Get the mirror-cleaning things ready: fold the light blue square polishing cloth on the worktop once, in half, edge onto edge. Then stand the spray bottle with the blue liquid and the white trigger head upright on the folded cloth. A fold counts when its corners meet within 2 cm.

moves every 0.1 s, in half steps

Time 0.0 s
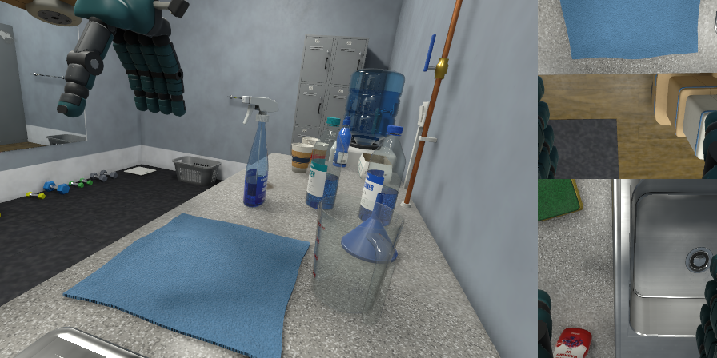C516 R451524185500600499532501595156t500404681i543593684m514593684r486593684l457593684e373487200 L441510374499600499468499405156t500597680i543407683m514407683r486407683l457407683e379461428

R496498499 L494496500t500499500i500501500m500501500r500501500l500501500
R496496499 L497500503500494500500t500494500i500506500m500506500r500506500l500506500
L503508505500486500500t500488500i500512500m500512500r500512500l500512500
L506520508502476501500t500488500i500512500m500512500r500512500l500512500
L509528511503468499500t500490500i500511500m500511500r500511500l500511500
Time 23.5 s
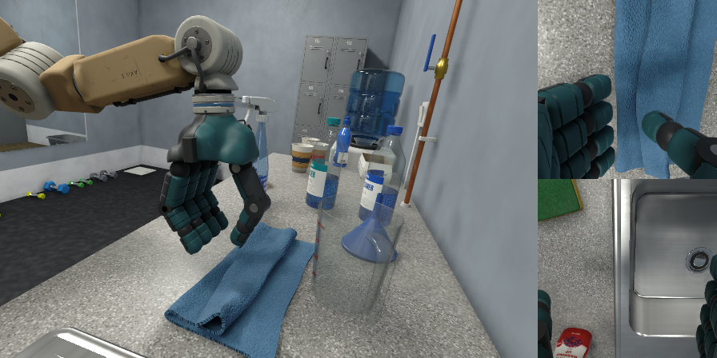C516 R451524185500600499532501595156t500404681i543593684m514593684r486593684l457593684e373487200 L488555352513599495592486464028t500528680i543475683m514475683r486475683l457475683e400505378

L506526496t500495500i500505500m500505500r500505500l500505500
L504524495t500495500i500505500m500505500r500505500l500505500
L501522496t500495500i500505500m500505500r500505500l500505500
L498518499t500495500i500505500m500505500r500505500l500505500
L496514501t500495500i500505500m500505500r500505500l500505500
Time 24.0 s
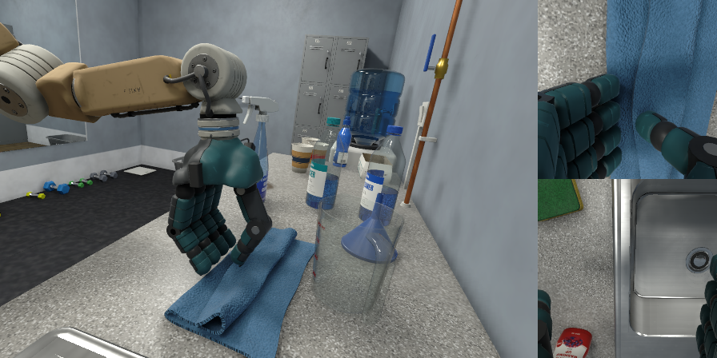C516 R451524185500600499532501595156t500404681i543593684m514593684r486593684l457593684e373487200 L490562351513599495592486464013t500522680i543483683m514483683r486483683l457483683e401507375

L496510499t500495500i500504500m500504500r500504500l500504500
L496506499t500499500i500499500m500499500r500499500l500499500
L489500501t500494498i500502499m500502499r500502499l500502499
L482496504t500488495i500505498m500505498r500505498l500505498
L474496508t500484493i500508498m500508498r500508498l500508498
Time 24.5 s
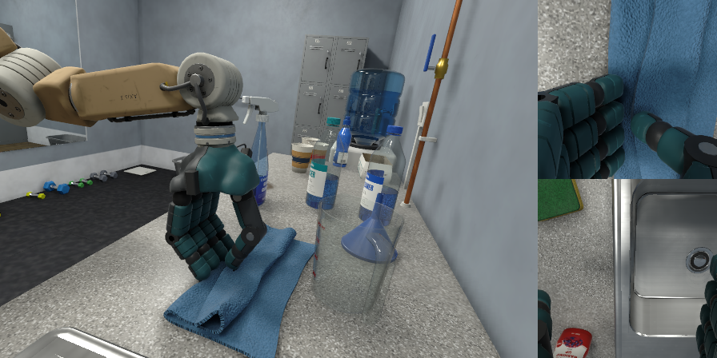C516 R451524185500600499532501595156t500404681i543593684m514593684r486593684l457593684e373487200 L489564351513599495592486464003t500516679i543487683m514487683r486487683l457487683e399508376

L472496509i500506498m500506498r500506498l500506498
L476496509t500492497
L484494505t500497500i500501500m500501500r500501500l500501500
L489496501t500508505i500496502m500496502r500496502l500496502
Lt500508504
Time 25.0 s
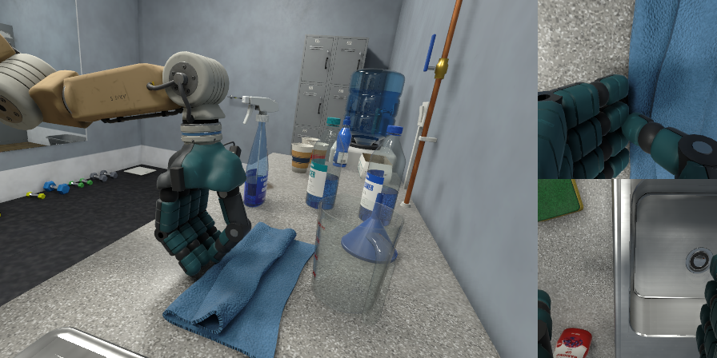C516 R451524185500600499532501595156t500404681i543593684m514593684r486593684l457593684e373487200 L484564353513599495592486464000t500509677i543490682m514490682r486490682l457490682e395510379

hold
hold
Lt500501501
Lt500511500
Lt500517503
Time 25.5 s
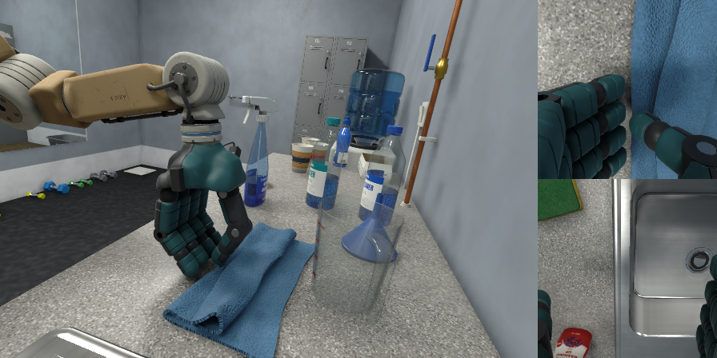C516 R451524185500600499532501595156t500404681i543593684m514593684r486593684l457593684e373487200 L484564353513599495592486464005t500518680i543487683m514487683r486487683l457487683e395510379

Lt500522505
Lt500522504
Lt500522503
Lt500522502
Lt500523501
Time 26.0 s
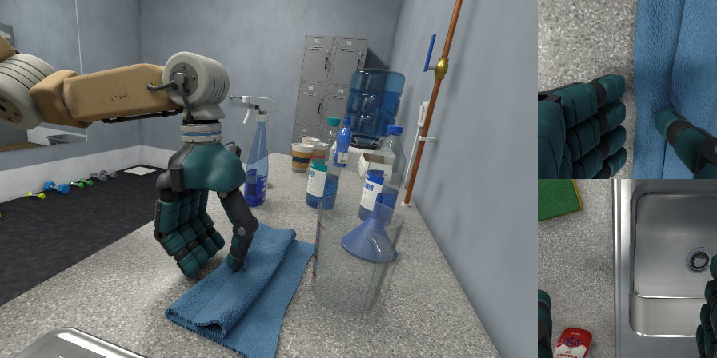C516 R451524185500600499532501595156t500404681i543593684m514593684r486593684l457593684e373487200 L484564353513599495592486464033t500546685i543487683m514487683r486487683l457487683e395510379

Lt500519500
Lt500516500
Lt500512500
Lt500510500
Lt500509500
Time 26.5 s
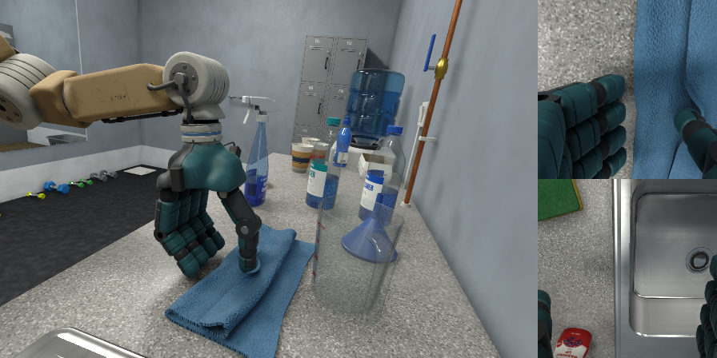C516 R451524185500600499532501595156t500404681i543593684m514593684r486593684l457593684e373487200 L484564353513599495592486464052t500566686i543487683m514487683r486487683l457487683e395510379

Lt500508500
Lt500508500
Lt500508500
Lt500508499
Lt500508499
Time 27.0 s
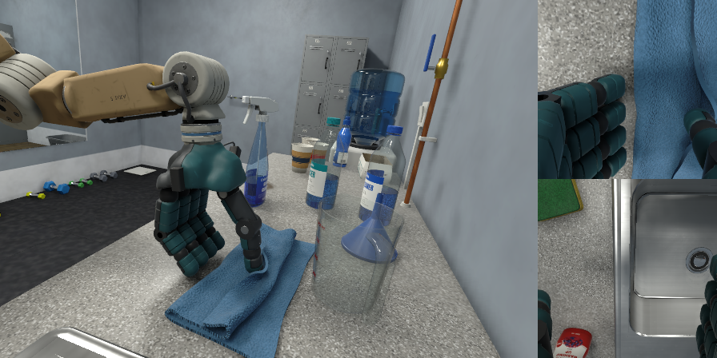C516 R451524185500600499532501595156t500404681i543593684m514593684r486593684l457593684e373487200 L484564353513599495592486464063t500576685i543487683m514487683r486487683l457487683e395510379

Lt500508499
Lt500507499
Lt500507499
Lt500507498
Lt500507498
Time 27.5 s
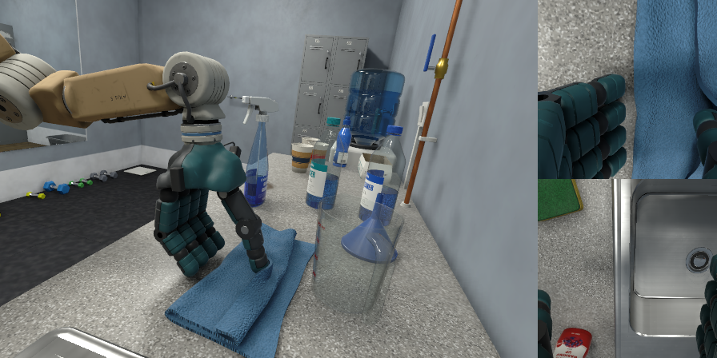C516 R451524185500600499532501595156t500404681i543593684m514593684r486593684l457593684e373487200 L484564353513599495592486464073t500586684i543487683m514487683r486487683l457487683e395510379

Lt500508498
Lt500507498
Lt500507497
Lt500505498
hold
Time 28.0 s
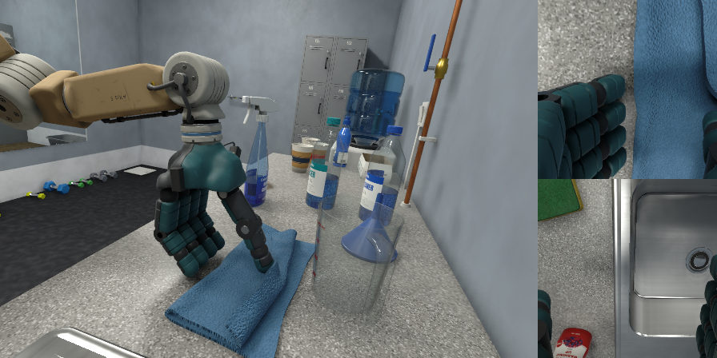C516 R451524185500600499532501595156t500404681i543593684m514593684r486593684l457593684e373487200 L484564353513599495592486464082t500595681i543487683m514487683r486487683l457487683e395510379

hold
hold
hold
hold
hold
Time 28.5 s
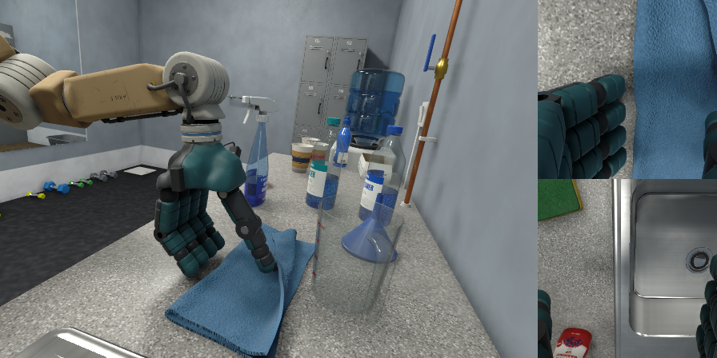C516 R451524185500600499532501595156t500404681i543593684m514593684r486593684l457593684e373487200 L484564353513599495592486464084t500597680i543487683m514487683r486487683l457487683e395510379

hold
hold
hold
hold
hold
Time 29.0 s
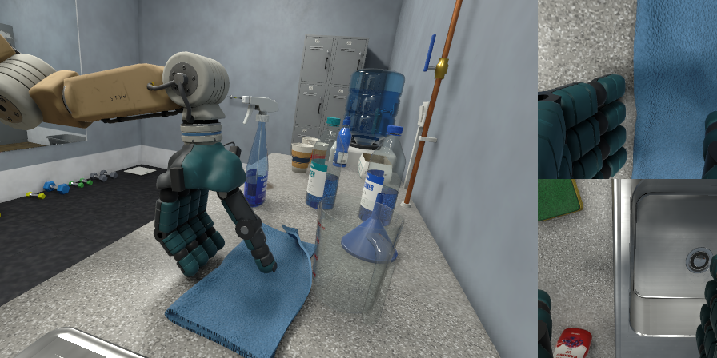C516 R451524185500600499532501595156t500404681i543593684m514593684r486593684l457593684e373487200 L484564353513599495592486464084t500597680i543487683m514487683r486487683l457487683e395510379

hold
hold
hold
hold
L498484499
L503474499
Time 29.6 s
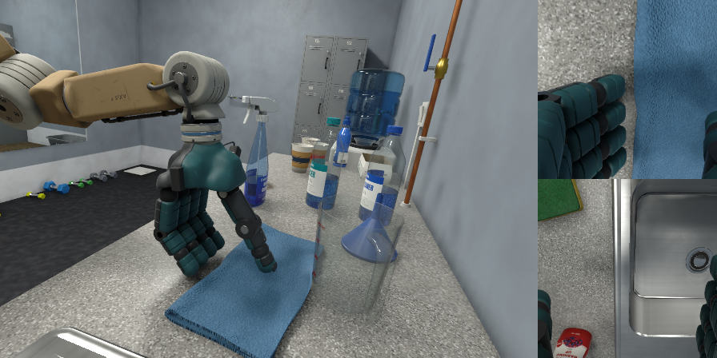C516 R451524185500600499532501595156t500404681i543593684m514593684r486593684l457593684e373487200 L484564353513599495592486464084t500597680i543487683m514487683r486487683l457487683e395510379

L513472492
L523478487
L530492485
L530506487
L520514490
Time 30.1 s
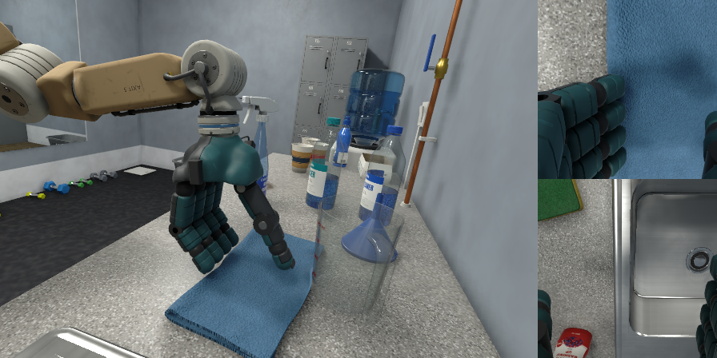C516 R451524185500600499532501595156t500404681i543593684m514593684r486593684l457593684e373487200 L491561350513599495592486464084t500597680i543487683m514487683r486487683l457487683e402506374

L508516496
L499514497
L494510500
L489504502
L481500506
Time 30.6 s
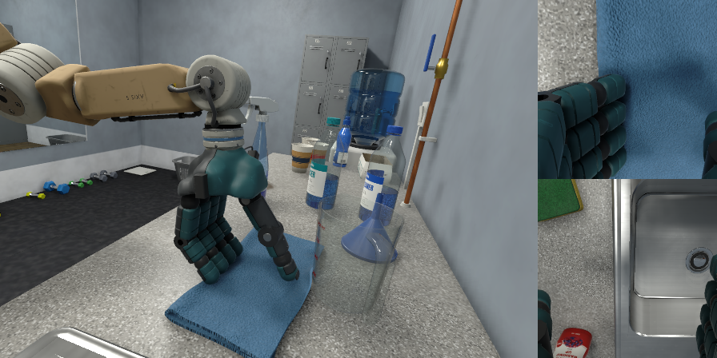C516 R450524185500600499532501595156t500404681i543593684m514593684r486593684l457593684e373487200 L492565350513599495592486464083t500597680i543488683m514488683r486488683l457488683e402506373

L474500508
L472500509
L472500509
L477500507
L484500505
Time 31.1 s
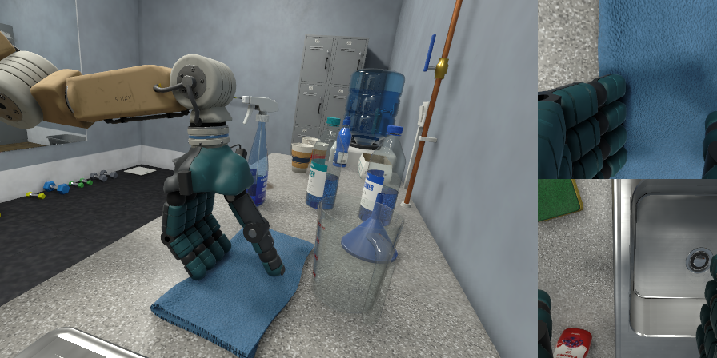C516 R451524185500600499532501595156t500404681i543593684m514593684r486593684l457593684e373487200 L487565352514599495592486464083t500597680i543488683m514488683r486488683l457488683e397509377

hold
hold
hold
L496488501
L496476501
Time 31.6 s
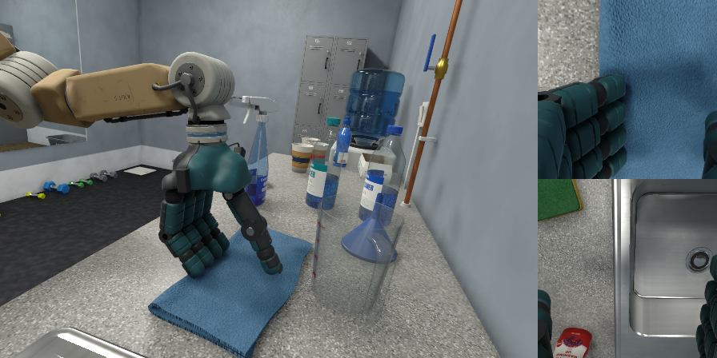C516 R451524185500600499532501595156t500404681i543593684m514593684r486593684l457593684e373487200 L486564352513599495592486464083t500597680i543488683m514488683r486488683l457488683e397509378

L501466498
L503460497
L503454497
L501454496
L499470497
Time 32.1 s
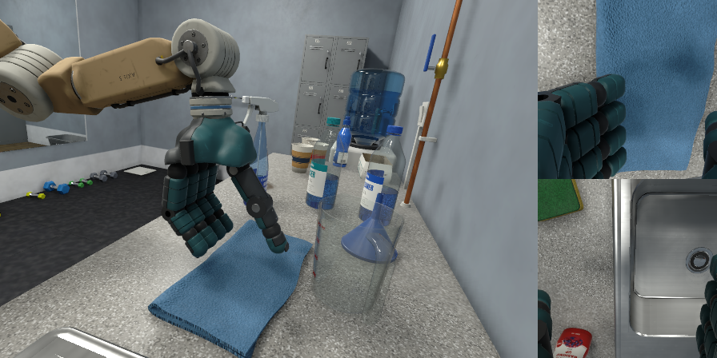C516 R451524185500600499532501595156t500404681i543593684m514593684r486593684l457593684e373487200 L487554352513599495592486464084t500597680i543487683m514487683r486487683l457487683e399506379

hold
hold
hold
L490492511494494498500t500489503i500476502m500476502r500476502l500476502
L482490528489486496500t500471501i500456501m500456501r500456501l500456501
L471490547481480494500t500475500i500458501m500458501r500458501l500458501
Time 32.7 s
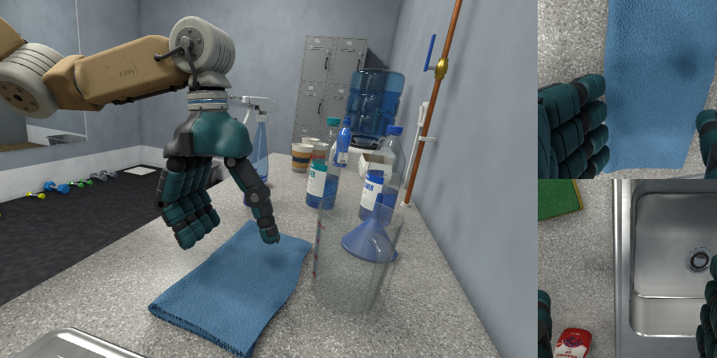C516 R451524185500600499532501595156t500404681i543593684m514593684r486593684l457593684e373487200 L485553356515598490594483472097t500582684i543459686m514459686r486459686l457459686e397505384

L466488558475474492500t500489497i500460498m500460498r500460498l500460498
L464486564472472490500t500502497i500471498m500471498r500471498l500471498
L464486564472470490500
L463486566469470492500i500491499m500491499r500491499l500491499
L461486565469470492500
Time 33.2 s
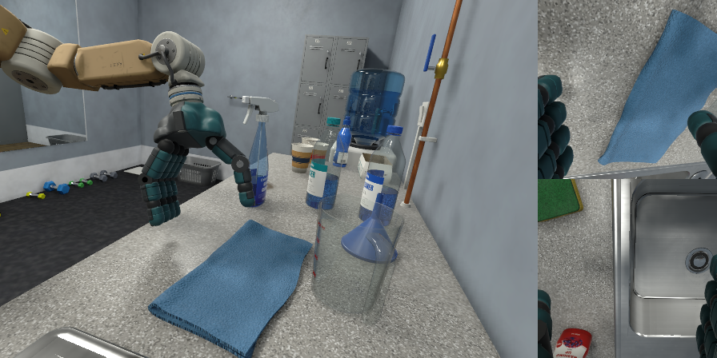C516 R451524185500600499532501595156t500404681i543593684m514593684r486593684l457593684e373487200 L476550373528591471596472505128t500578681i543424684m514424684r486424684l457424684e379497412

L461486565472470490500
L461486565472470490500
L461486565470470490500
L461486565470472490500
L466488569472472490500
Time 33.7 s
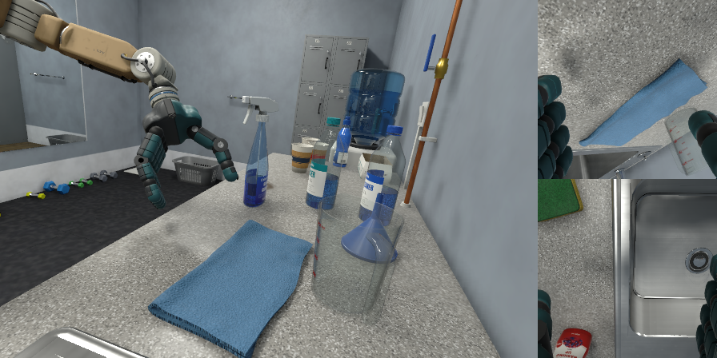C516 R450524185500600499532501595156t500404681i543593684m514593684r486593684l457593684e373487200 L467548391546578458587471540129t500579681i543424684m514424684r486424684l457424684e358475433

L473490573471470492500
L486492578471470492500
L498496588472470490500
L509498594472470490500
L516500598472470490500
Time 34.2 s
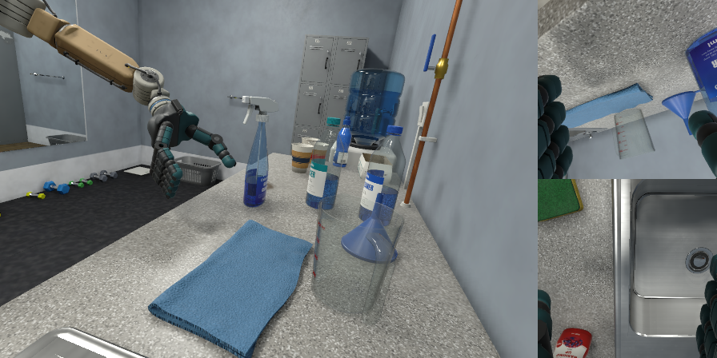C516 R451524185500600499532501595156t500404681i543593684m514593684r486593684l457593684e373487200 L467547415564562455569480570129t500579681i543424684m514424684r486424684l457424684e350468436

L519500595472470490500
L517502594472468489500
L516502590474470489500
L516500585475472492500
L514498566479476493500
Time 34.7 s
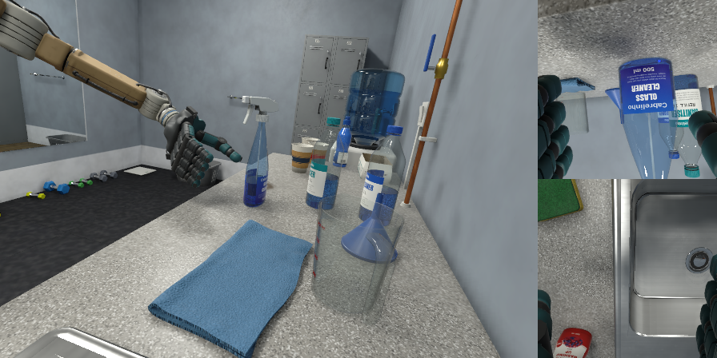C516 R451524185500600499532501595156t500404681i543593684m514593684r486593684l457593684e373487200 L473548441579546460547496588129t500579681i543424684m514424684r486424684l457424684e353480432

L509500547485482495500
L503498522493490496500
hold
hold
L494494498
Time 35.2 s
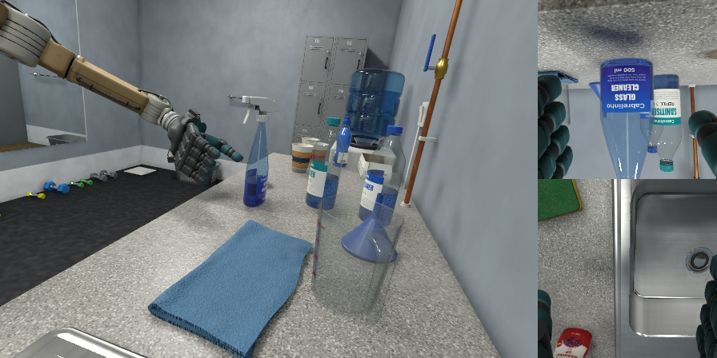C516 R450524185500600499532501595156t500404681i543593684m514593684r486593684l457593684e373487200 L474549445583542463541500591129t500579681i543424684m514424684r486424684l457424684e355484430

L496494499
hold
L499496496
L510500489500498500500
L523506480500496500500
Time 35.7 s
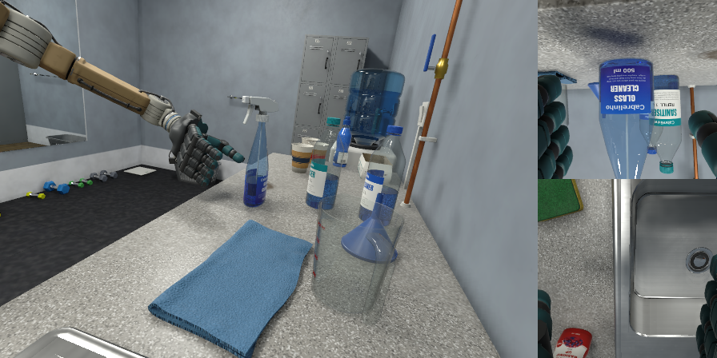C516 R450524185500600499532501595156t500404681i543593684m514593684r486593684l457593684e373487200 L477550444583542463540500591129t500579681i543424684m514424684r486424684l457424684e356485429

L537512472500492500500
L547516467500492500500
L551514467500494500500
L553512469500494500500
L548506476
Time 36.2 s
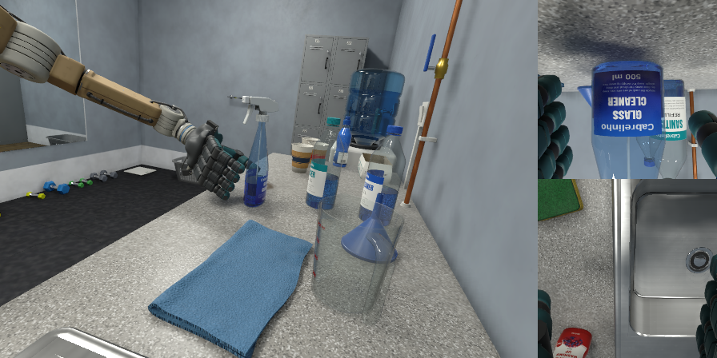C516 R451524185500600499532501595156t500404681i543593684m514593684r486593684l457593684e373487200 L491555436585542468535501594129t500579681i543424684m514424684r486424684l457424684e365492422

L540504482502498501500
L528500486
L519498487
hold
hold
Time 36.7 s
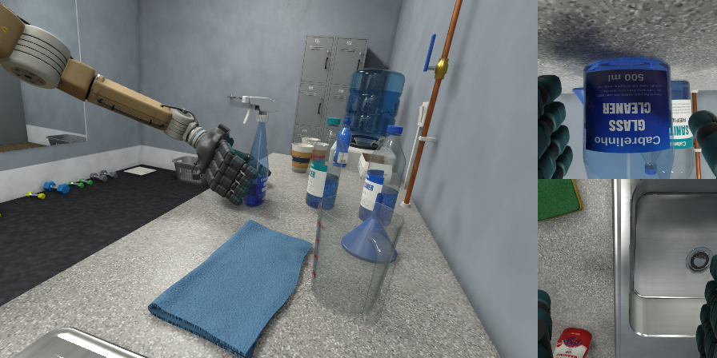C516 R451524185500600499532501595156t500404681i543593684m514593684r486593684l457593684e373487200 L498556434585542469535500594129t500579681i543424684m514424684r486424684l457424684e374494417

L494494498
hold
Lt500490500i500507501m500507501r500507501l500507501
Lt500477503i500513502m500513502r500513502l500513502
Li500513502m500513502r500513502l500513502
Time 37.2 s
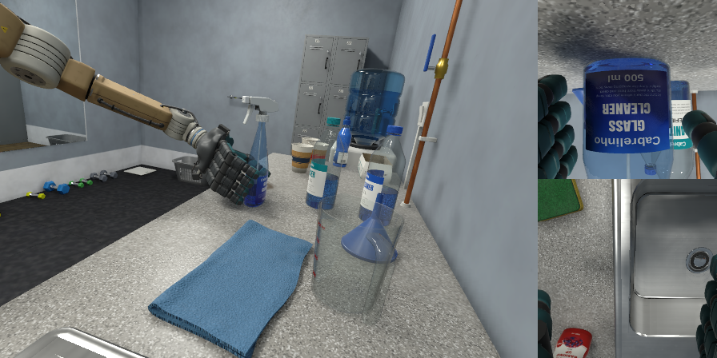C516 R451524185500600499532501595156t500404681i543593684m514593684r486593684l457593684e373487200 L498556434585542469535500594110t500568682i543432685m514432685r486432685l457432685e375494417

Lt500478501i500513501m500513501r500513501l500513501
Lt500479500i500513501m500513501r500513501l500513501
Lt500479499i500513500m500513500r500513500l500513500
Lt500478498i500513500m500513500r500513500l500513500
Lt500478498i500513500m500513500r500513500l500513500
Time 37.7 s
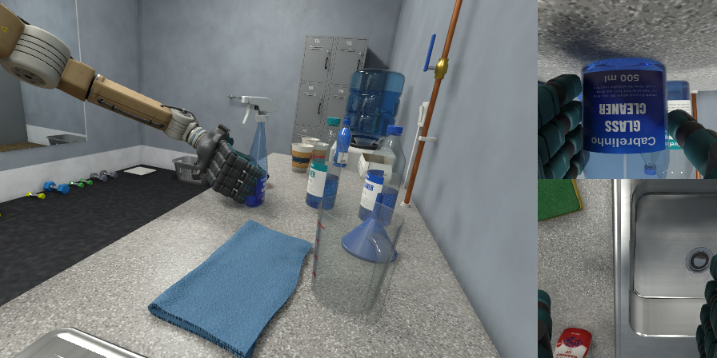C516 R451524185500600499532501595156t500404681i543593684m514593684r486593684l457593684e373487200 L498556434585542469535500594083t500553683i543444686m514444686r486444686l457444686e374494417

Li500513500m500513500r500513500l500513500
Li500513499m500513499r500513499l500513499
Li500513499m500513499r500513499l500513499
Li500513499m500513499r500513499l500513499
hold
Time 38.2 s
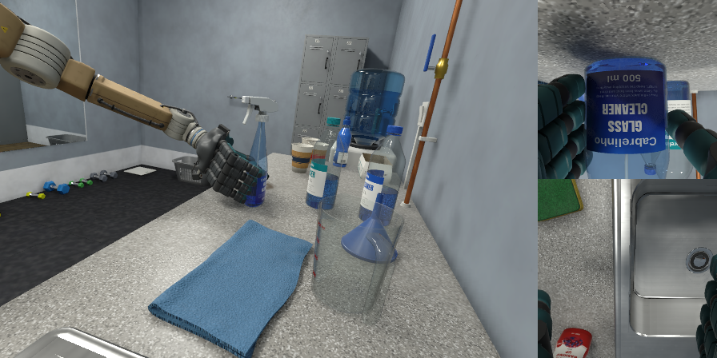C516 R451524185500600499532501595156t500404681i543593684m514593684r486593684l457593684e373487200 L498556434585542469535500594079t500553683i543447686m514447686r486447686l457447686e374494417

hold
hold
L495492496
L493492496
hold
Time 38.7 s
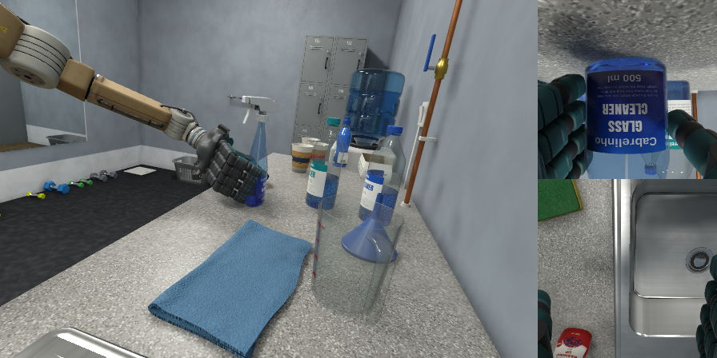C516 R451524185500600499532501595156t500404681i543593684m514593684r486593684l457593684e373487200 L498556434585542469535500594079t500553683i543448686m514448686r486448686l457448686e374494417

hold
hold
L496470492
L497448484
L498436463501502498500
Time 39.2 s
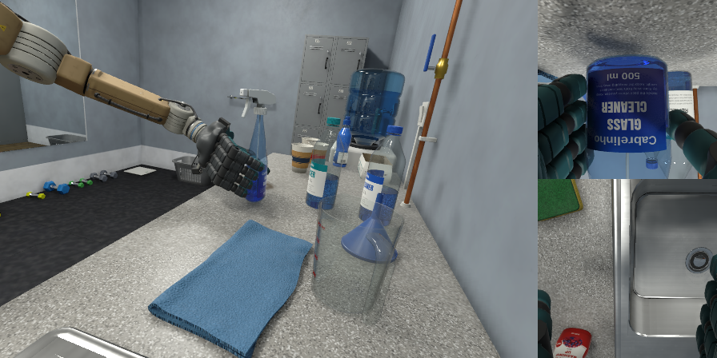C516 R451524185500600499532501595156t500404681i543593684m514593684r486593684l457593684e373487200 L498550431585543469535500594077t500552683i543449686m514449686r486449686l457449686e370492420

L494440441500506500500
L495460420500508500500
L497480408501510498500
L499492403499512497500
L499490403498512499500
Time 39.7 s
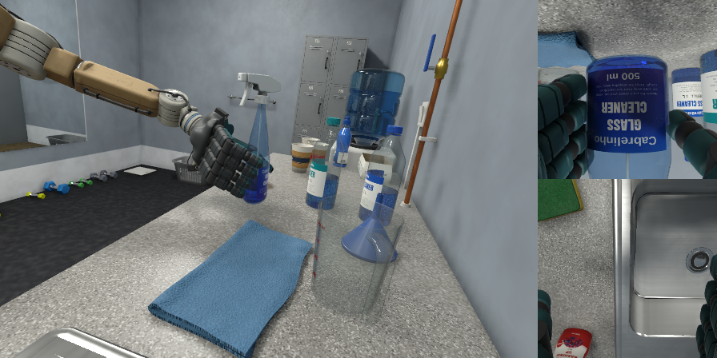C516 R451524185500600499532501595156t500404681i543593684m514593684r486593684l457593684e373487200 L498544408582542462542500591077t500552683i543449686m514449686r486449686l457449686e363491424

L498490404500510500500
L496492404500510500500
L496490406498512499500
L496490404498512499500
L498492404500512500500
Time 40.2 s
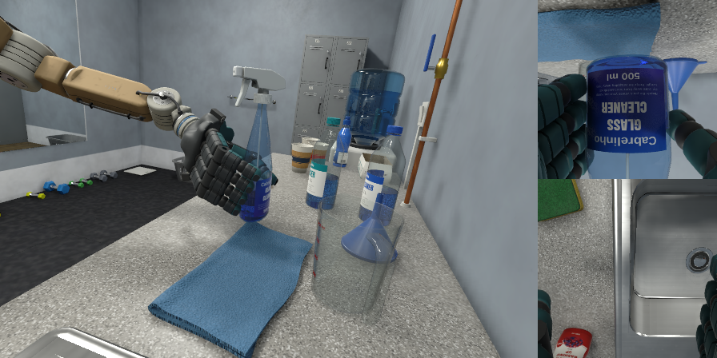C516 R451524185500600499532501595156t500404681i543593684m514593684r486593684l457593684e373487200 L498543382578542454550500586077t500552683i543449686m514449686r486449686l457449686e364497420

L498494404500512500500
L498500406500510500500
L496512417500508500500
L497522434
L494526456
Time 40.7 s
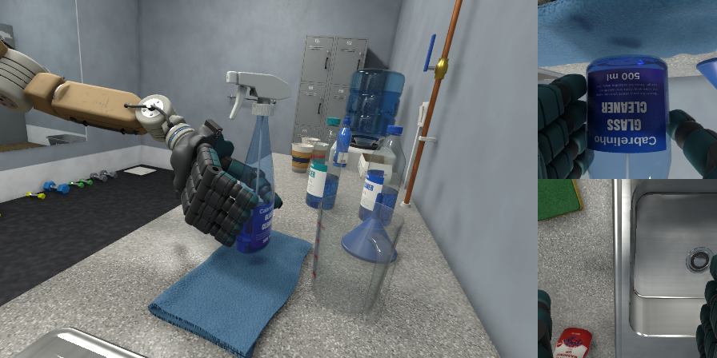C516 R451524185500600499532501595156t500404681i543593684m514593684r486593684l457593684e373487200 L499547361575542449556499583077t500552683i543449686m514449686r486449686l457449686e366508410

L495514477
hold
L496494501
hold
hold
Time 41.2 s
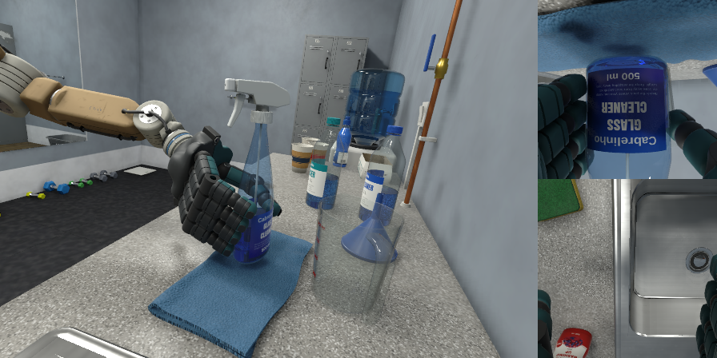C516 R451524185500600499532501595156t500404681i543593684m514593684r486593684l457593684e373487200 L499549359575542449556500583077t500552683i543449686m514449686r486449686l457449686e366510407

hold
L498494499
L497496501
L497496501
hold
